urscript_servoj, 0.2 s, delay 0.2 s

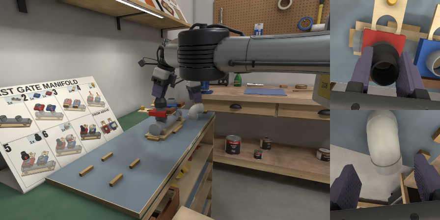R joints 79 53 -79 97 87 -103 17, 518 -324 1004, -16 -7 -98, 45 -89 -1, 72. L joints 91 0 -86 67 72 -84 60, 628 -92 1074, 34 -5 -94, -12 -99 0, 33. Torso joints 343. Base. Camera 362 601 1205, 32 -91 -27, -95 -32 -4
servoj([1.3857, 0.9180, -1.3825, 1.6932, 1.5218, -1.7900, 0.2997]) # right
rq_move(59) # right
servoj([1.5908, -0.0013, -1.4943, 1.1712, 1.2533, -1.4684, 1.0545]) # left
rq_move(166) # left
set_torso([0.343])
set_base([0.000, 0.000, 0.0000])

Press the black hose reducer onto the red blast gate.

servoj([1.3850, 0.9192, -1.3826, 1.6956, 1.5222, -1.7899, 0.3010]) # right
servoj([1.5613, 0.0010, -1.5055, 1.1784, 1.2305, -1.4490, 1.0644]) # left
rq_move(255) # left
set_base([0.000, 0.000, 0.0001])
